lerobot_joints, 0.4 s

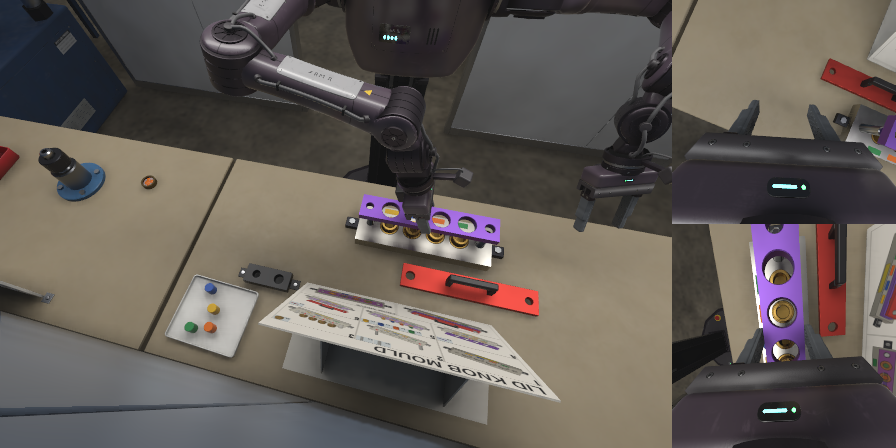R joints 93 15 -98 97 -62 3 -92, 439 93 113, 3 34 -94, 100 -8 0, 56. L joints 119 105 -117 127 -70 -23 -58, 421 433 142, 49 12 -87, 25 -97 0, 70. Torso joints 755. Base. Camera 825 -18 767, -45 -12 -88, -17 98 -4
{"right_j1.pos": 93.2, "right_j2.pos": 14.9, "right_j3.pos": -98.3, "right_j4.pos": 97.5, "right_j5.pos": -62.2, "right_j6.pos": 2.7, "right_j7.pos": -92.3, "right_grip.pos": 51, "left_j1.pos": 118.8, "left_j2.pos": 105.2, "left_j3.pos": -116.9, "left_j4.pos": 127.4, "left_j5.pos": -69.8, "left_j6.pos": -22.9, "left_j7.pos": -57.7, "left_grip.pos": 63, "t1.pos": 755.1, "forward.pos": 0.0, "left.pos": 0.0, "turn_left.pos": 0.0}

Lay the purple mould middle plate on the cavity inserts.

{"right_j1.pos": 93.0, "right_j2.pos": 14.2, "right_j3.pos": -98.2, "right_j4.pos": 97.2, "right_j5.pos": -62.0, "right_j6.pos": 2.3, "right_j7.pos": -91.9, "right_grip.pos": 43, "left_j1.pos": 118.8, "left_j2.pos": 105.2, "left_j3.pos": -116.9, "left_j4.pos": 127.4, "left_j5.pos": -69.8, "left_j6.pos": -22.9, "left_j7.pos": -57.8, "left_grip.pos": 63, "t1.pos": 755.2, "forward.pos": 0.0, "left.pos": 0.0, "turn_left.pos": 0.0}
